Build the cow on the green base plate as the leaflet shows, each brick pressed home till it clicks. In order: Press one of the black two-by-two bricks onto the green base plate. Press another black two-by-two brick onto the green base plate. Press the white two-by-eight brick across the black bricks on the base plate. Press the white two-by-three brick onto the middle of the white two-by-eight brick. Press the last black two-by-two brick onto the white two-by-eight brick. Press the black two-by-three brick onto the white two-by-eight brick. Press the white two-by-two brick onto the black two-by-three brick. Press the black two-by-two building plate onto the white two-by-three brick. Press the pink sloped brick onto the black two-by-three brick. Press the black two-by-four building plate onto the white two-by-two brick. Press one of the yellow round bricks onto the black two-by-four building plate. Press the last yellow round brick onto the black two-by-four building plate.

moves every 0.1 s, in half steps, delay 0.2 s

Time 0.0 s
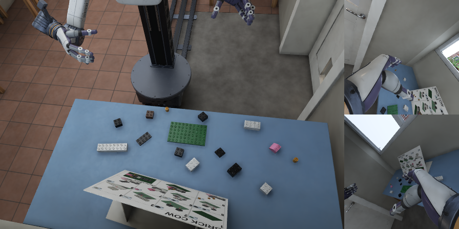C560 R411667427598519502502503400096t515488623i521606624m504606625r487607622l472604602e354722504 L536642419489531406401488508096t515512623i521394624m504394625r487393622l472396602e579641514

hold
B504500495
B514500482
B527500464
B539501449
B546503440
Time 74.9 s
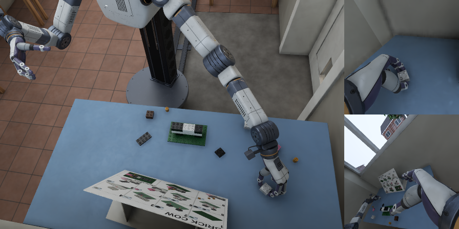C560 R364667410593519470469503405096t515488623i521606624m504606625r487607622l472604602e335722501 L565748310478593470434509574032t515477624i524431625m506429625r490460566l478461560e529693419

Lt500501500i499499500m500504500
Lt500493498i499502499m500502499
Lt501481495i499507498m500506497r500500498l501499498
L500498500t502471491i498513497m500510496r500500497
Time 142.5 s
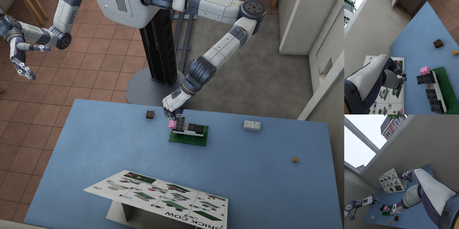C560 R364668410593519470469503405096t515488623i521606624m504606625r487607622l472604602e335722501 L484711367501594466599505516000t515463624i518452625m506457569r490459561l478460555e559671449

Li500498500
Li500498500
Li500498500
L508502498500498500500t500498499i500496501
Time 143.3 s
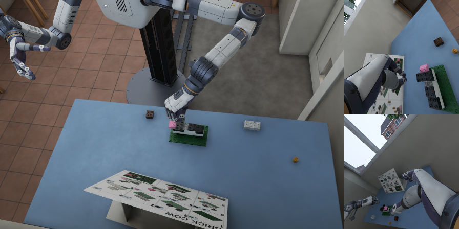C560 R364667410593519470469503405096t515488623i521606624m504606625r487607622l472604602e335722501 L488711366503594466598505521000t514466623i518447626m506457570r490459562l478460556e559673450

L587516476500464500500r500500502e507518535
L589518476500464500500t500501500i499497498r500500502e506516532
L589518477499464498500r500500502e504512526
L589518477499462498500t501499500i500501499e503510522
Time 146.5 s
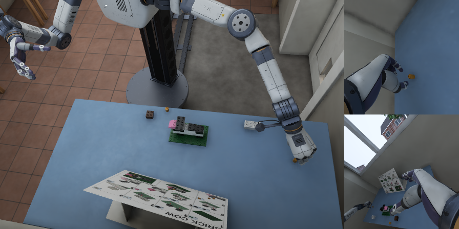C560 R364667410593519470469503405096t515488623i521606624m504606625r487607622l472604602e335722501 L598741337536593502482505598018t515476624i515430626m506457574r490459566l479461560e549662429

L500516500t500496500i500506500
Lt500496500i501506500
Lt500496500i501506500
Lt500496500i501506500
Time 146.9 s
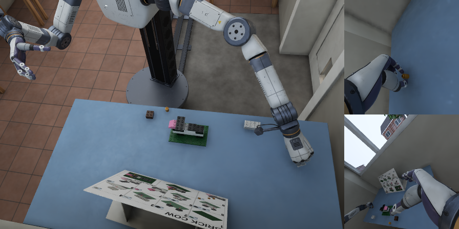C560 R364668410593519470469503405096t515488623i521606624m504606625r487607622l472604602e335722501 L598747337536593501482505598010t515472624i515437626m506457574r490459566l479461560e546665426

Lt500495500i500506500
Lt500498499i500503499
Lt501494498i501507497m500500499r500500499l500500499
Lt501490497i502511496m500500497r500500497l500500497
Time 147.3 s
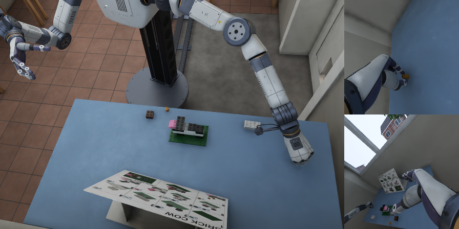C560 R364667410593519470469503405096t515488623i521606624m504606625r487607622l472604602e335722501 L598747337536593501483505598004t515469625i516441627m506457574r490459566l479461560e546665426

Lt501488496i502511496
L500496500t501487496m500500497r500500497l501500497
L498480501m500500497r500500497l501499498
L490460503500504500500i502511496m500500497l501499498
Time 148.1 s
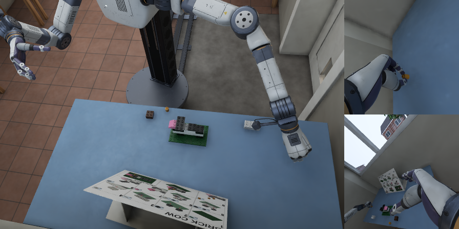C560 R364668410593519470469503405096t515488623i521606624m504606625r487607622l472604602e335722501 L592740338536593499490505599003t515468624i517443625m506456568r491460560l479460554e551662433

L405480526501538502500t502488497m500500497r499499498l500499498
L405482526501538502500
L404484527503540501500
L405486526503538501500m500499498r500499499l500499499
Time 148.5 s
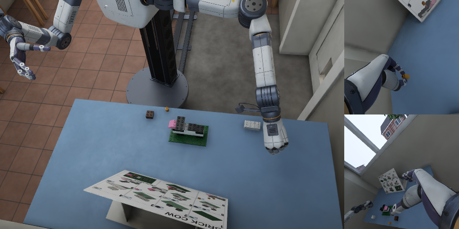C560 R364668410593519470469503405096t515488623i521606624m504606625r487607622l472604602e335722501 L572734343535593489517505598003t515468624i517443625m506456565r490459557l479460552e559662448

L405486526501538502500
L404484529501540502500
L406484528503540501500
L405484526503538501500
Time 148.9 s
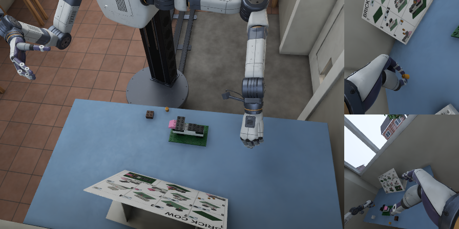C560 R364668410593519470469503405096t515488623i521606624m504606625r487607622l472604602e335722501 L552731349531593480544505590004t515468624i517443625m506455563r490458556l478459551e562662456

L405486526501538502500
L405486526501540502500
L407484526501538502500
L407484526502538499500e498506492
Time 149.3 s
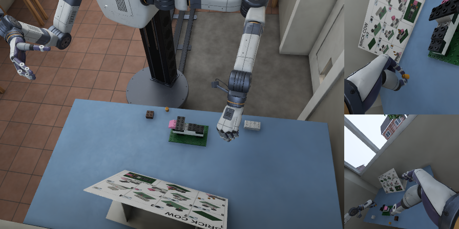C560 R364668410593519470469503405096t515488623i521606624m504606625r487607622l472604602e335722501 L532727354524593472567505574004t515468624i517443625m506455562r490458556l478458551e563661459

L405484524502538499500e496510487
L407484524501538502500
L407484526501538502500
L409484525501538502500
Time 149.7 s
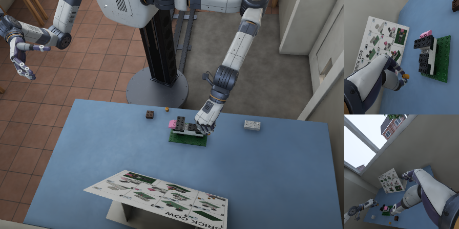C560 R364667410593519470469503405096t515488623i521606624m504606625r487607622l472604602e335722501 L515724359517593468583504555004t515468624i517443625m506455562r490458556l478458551e562662458

L407482524501538502500
L412486522502536499500
L432500518502528499500
L459512511501518502500
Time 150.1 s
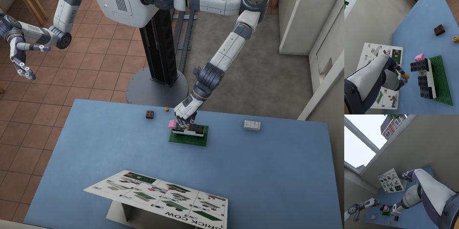C560 R364668410593519470469503405096t515488623i521606624m504606625r487607622l472604602e335722501 L492720365505593464596505527004t515468624i517443625m506455562r490458556l478458551e561661453

L481512506
Lt503488496r500499500
hold
hold
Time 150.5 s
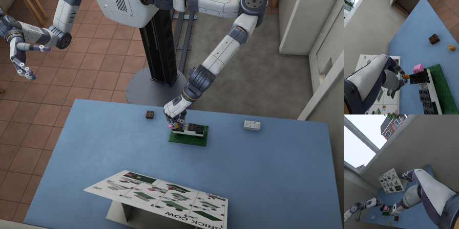C560 R364668410593519470469503405096t515488623i521606624m504606625r487607622l472604602e335722501 L484721367501593464599505516004t515468624i517443625m506455562r490458556l478458551e559661447

hold
L501504502
L501508502498500501500
L501510502
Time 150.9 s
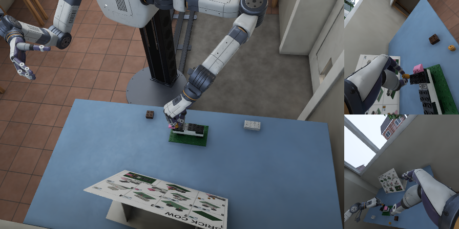C560 R364667410593519470469503405096t515488623i521606624m504606625r487607622l472604602e335722501 L484721367501593464599505516004t516468624i517443625m506455562r490457556l478458551e559661447

L500508500
L500504500
L500502500
hold
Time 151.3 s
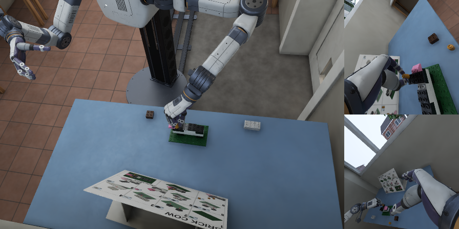C560 R364667410593519470469503405096t515488623i521606624m504606625r487607622l472604602e335722501 L484723367501593463599506516004t516468624i517443625m506455562r490457556l478458551e559661447

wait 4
L502500499
L501500497498500501500
hold
hold
hold
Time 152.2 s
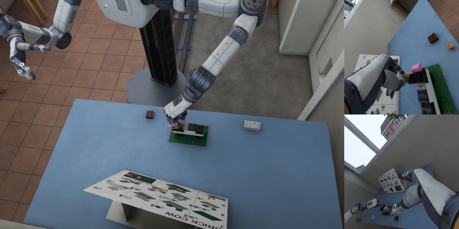C560 R364667410593519470469503405096t515488623i521606624m504606625r487607622l472604602e335722501 L484723367500593463599506516004t516468624i517443625m506455562r490457556l478458551e559661448

L500504500
L500506500
L500512500
L500516500
L502516499
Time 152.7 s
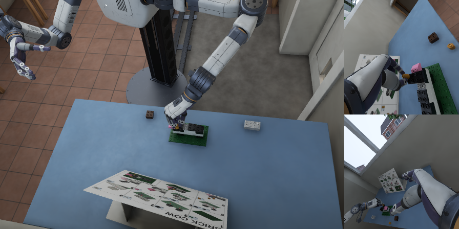C560 R364667410593519470469503405096t515488623i521606624m504606625r487607622l472604602e335722501 L484724367500593463599506516004t516468624i517443625m506455562r490457556l478458551e559661447

L502514499
hold
hold
hold
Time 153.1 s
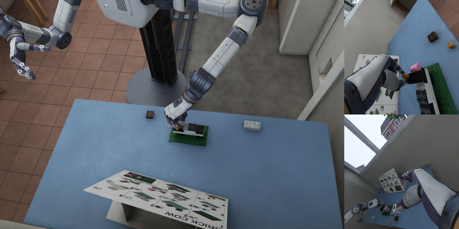C560 R364668410593519470469503405096t515488623i521606624m504606625r487607622l472604602e335722501 L484725367500593462599506516003t515467624i516442625m506455562r490457556l478458551e559661447

hold
L501504502t502492498i501509497
L501502502t500497499i500503499
L501500502t500501500i500499500
L500500500t500503500i500497500
L500498500t501504500i500496500
hold
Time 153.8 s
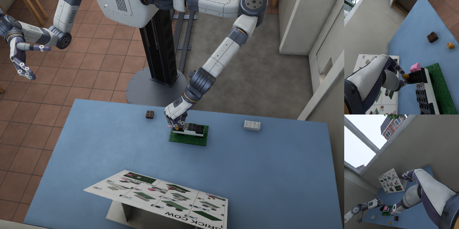C560 R364668410593519470469503405096t515488623i521606624m504606625r487607622l472604602e335722501 L484725367500593463599506516005t515468624i516441626m506455562r490457556l478458551e559661447

Lt500501500i499496500m500500502r500501502l500501501
Lm500501507r500500504l501503503
Lm500501505r500501504l501502505
Lt500500501m500502505r500503504
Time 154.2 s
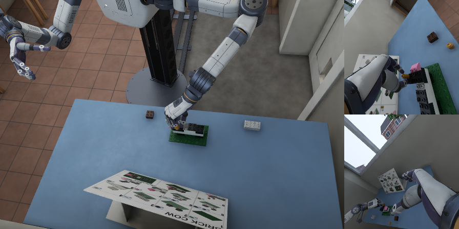C560 R364667410593519470469503405096t515488623i521606624m504606625r487607622l472604602e335722501 L484725367500593463599506516011t515472624i516436626m506455564r490458557l478459551e559661447

L500496500t500506501i500494500m500502504r500502504l500500502
L500480500t500508501i500492500r500501505l500499503e502508508
L499464504503498501500t500507500m500500502
L495468518508488506500m500499502l500500502
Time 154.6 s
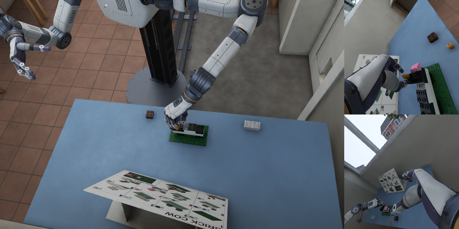C560 R364667410593519470469503405096t515488623i521606624m504606625r487607622l472604602e335722501 L484724367500593463599506516014t515474625i515432626m506458571r490460563l479461556e559661447

L491484530514478510500m500498503l500500501
L488500540519474513500
L488508540519472515500l500500501
L488512540519472515500
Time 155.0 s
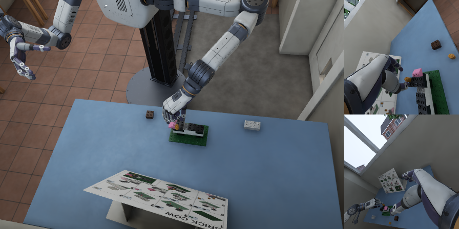C560 R364667410593519470469503405096t515488623i521606624m504606625r487607622l472604602e335722501 L483719372499595469596509527023t515480624i515427626m506457573r490460566l478460559e560662451

L490514541519472513500
L488514542519474513500
L488514542521474512500
L488514542521472512500
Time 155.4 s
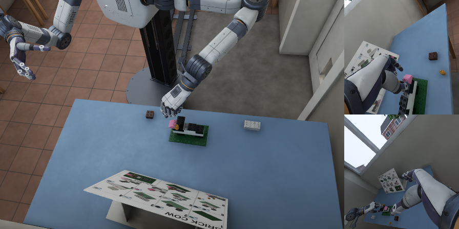C560 R364667410593519470469503405096t515488623i521606624m504606625r487607622l472604602e335722501 L480722381495598483587513547023t515480624i515427626m506456574r490460566l478461559e562661455

L490514541519472513500
L490516541519472515500e504508524
L488514540519474515500
L489514539519474513500
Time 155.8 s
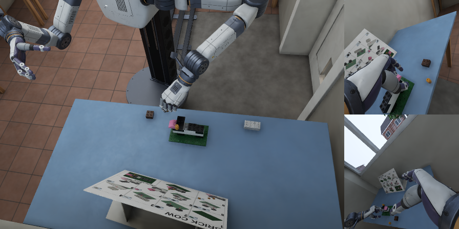C560 R364668410593519470469503405096t515488623i521606624m504606625r487607622l472604602e335722501 L478725391487599495574513566023t515480624i515427626m506456574r490460566l478461559e563660460

L490516541519472513500
L490522541519472513500
L491528538518476511500
L494538527513484508500
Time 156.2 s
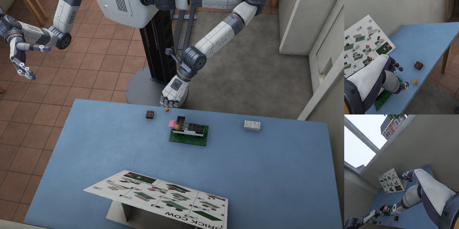C560 R364668410593519470469503405096t515488623i521606624m504606625r487607622l472604602e335722501 L475728400477597506558509581023t515480624i515427626m506456574r490460566l478461559e564662465

L497542511506492504500
L499528503
L500510500
hold
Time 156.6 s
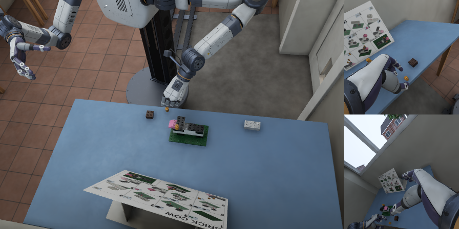C560 R364667410593519470469503405096t515488623i521606624m504606625r487607622l472604602e335722501 L474736405472595510549505587023t515480624i515427626m506456574r490460566l478461559e564663466

hold
hold
hold
L495518491t500495500i500506500
L493538483
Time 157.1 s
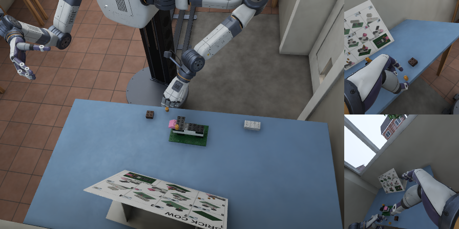C560 R364667410593519470469503405096t515488623i521606624m504606625r487607622l472604602e335722501 L474736405472595510549505587023t515480624i515427626m506456574r490460566l478461559e564663465

L493548485500502500500t500495500i500506500e489500453
L498548494t500495500i500506500e488494458
L500532500t500496500i500506500e494494475
L501514502t500496500i500506500e496498489
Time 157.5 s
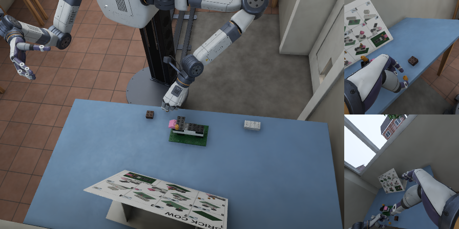C560 R364668410593520470469503405096t515488623i521606624m504606625r487607622l472604602e335722501 L473743402472595510550505587016t515475624i515432626m506456574r490460566l478461559e562664459

Lt500496500i500506500
L500502500t500495500i501506500
Lt500495500i501507500
Lt500498499i501503499
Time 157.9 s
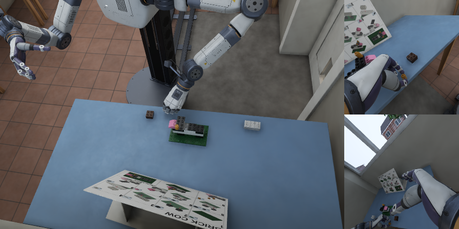C560 R364667410593519470469503405096t515488623i521606624m504606625r487607622l472604602e335722501 L473747402472595511550505586007t515470625i515439626m506456574r490460566l478461559e562663455

Lt500494498i501507497m500500499r500500499l501500499
Lt501489496i502511495m500500497r500500497l501500497
Lt501487496i501512496
Lm500500497r500500497l501500497
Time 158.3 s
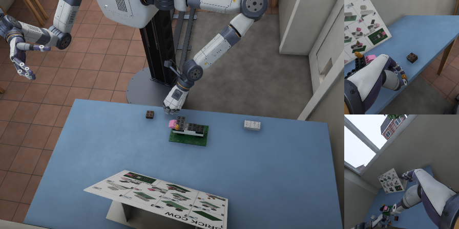C560 R364667410593519470469503405096t515488623i521606624m504606625r487607622l472604602e335722501 L473747402472595511550505587005t515469625i516442626m506456574r490460566l478461559e561663455

Lm500500497r500500497
Lm500500497l500500498e500510506
Lm500500497r500500497l500500498e503520516
Le504524520
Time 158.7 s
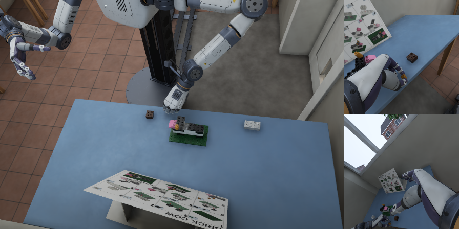C560 R364667410593519470469503405096t515488623i521606624m504606625r487607622l472604602e335722501 L473747402472595511550505587004t515468624i516443626m507456570r490460562l479460556e561663455

Lm500500497r500499497l500499498e502528520
Le504530524
Lm500500497l500499498e502532525
Lm500500497r499499499e500536525
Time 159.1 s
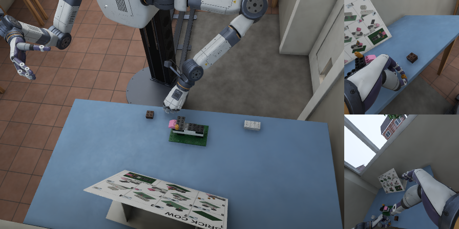C560 R364668410593519470469503405096t515488623i521606624m504606625r487607622l472604602e335722501 L473747402472595511550505587004t515468624i516443626m507456567r491460559l479460553e562668458

hold
hold
Lm500499499r500499499l500499499
hold
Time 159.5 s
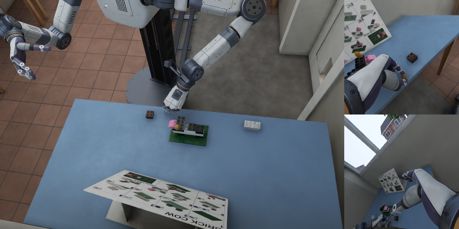C560 R364668410593519470469503405096t515488623i521606624m504606625r487607622l472604602e335722501 L473747402472595511550505587004t515468624i516443626m507456564r490459557l478459551e562674463

hold
L500476500
L503452495e506474506
L511428482500496500500e506460504
L522416464500492500500
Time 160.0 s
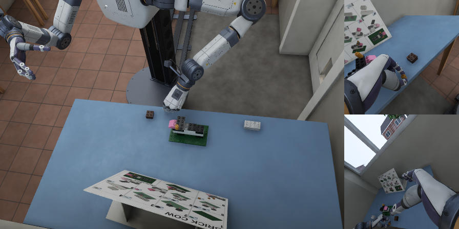C560 R364668410593520470469503405096t515488623i521606624m504606625r487607622l472604602e335722501 L473745402472595510550505586004t515468624i516443626m507455563r490458556l478458551e563673464

L533418445500490500500
L543426431500488500500
L548430426501486502500
L544438429501486502500e495504485
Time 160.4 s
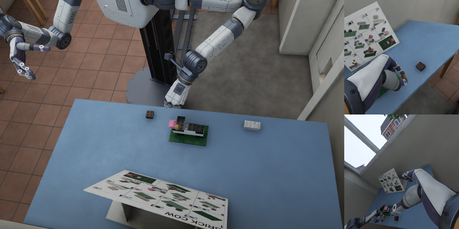C560 R364667410593519470469503405096t515488623i521606624m504606625r487607622l472604602e335722501 L477729395471595509546505589004t515468624i516443626m507455563r490458556l478458551e564667465

L535462445500488500500e494506483
L522488464
L511500482t502489497r500499500
L504500492500498500500
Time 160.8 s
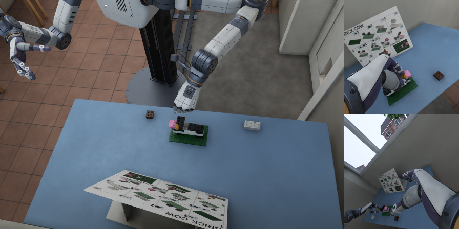C560 R364667410593519470469503405096t515488623i521606624m504606625r487607622l472604602e335722501 L486717380470595507537505593004t515468624i516443626m507455563r490458556l478458551e563667463

hold
hold
hold
L500520500
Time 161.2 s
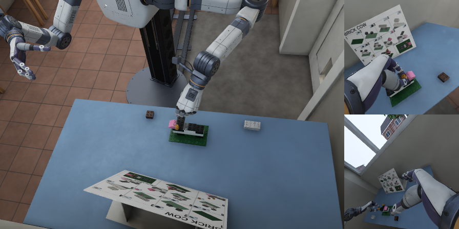C560 R364668410593519470469503405096t515488623i521606624m504606625r487607622l472604602e335722501 L487716378470595506535505593004t516468624i516443626m507455563r490457556l478458551e563667462

L500536500501500497500
L500532500
L498518501
L500510500
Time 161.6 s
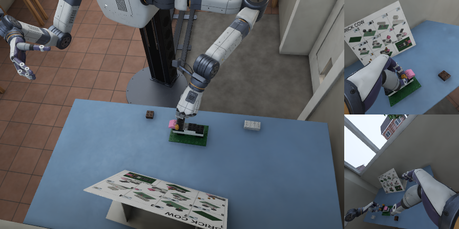C560 R364667410593519470469503405096t515488623i521606624m504606625r487607622l472604602e335722501 L487720378470595507535505593004t516468624i516443626m507455563r490457556l478458551e563666461

L500506500
L500504500
L500504500
hold
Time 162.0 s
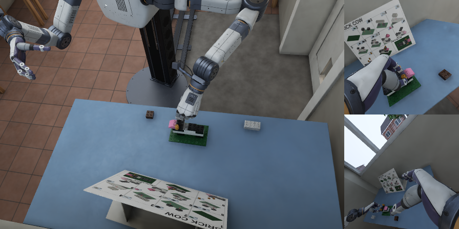C560 R364667410593519470469503405096t515488623i521606624m504606625r487607622l472604602e335722501 L487723378471595507535504593004t516468624i516443626m507455563r490457556l478458551e563666460

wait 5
L499500503
L499500503499500498500
hold
hold
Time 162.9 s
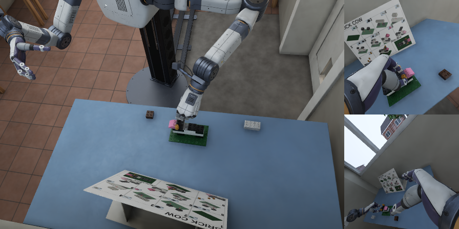C560 R364668410593519470469503405096t515488623i521606624m504606625r487607622l472604602e335722501 L487723378471595507535504593004t516468624i516443626m507455563r490457556l478458551e563666460

L500502500
L500506500
L500512500
L500516500
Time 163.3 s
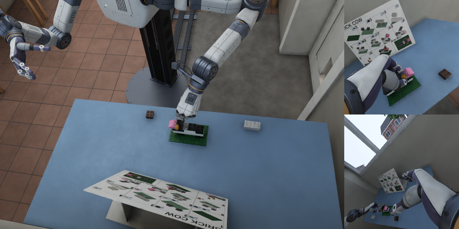C560 R364668410593519470469503405096t515488623i521606624m504606625r487607622l472604602e335722501 L487724378472596506535504593004t516468624i516443626m507455563r490457556l478458551e563666460

L500516500
hold
hold
hold
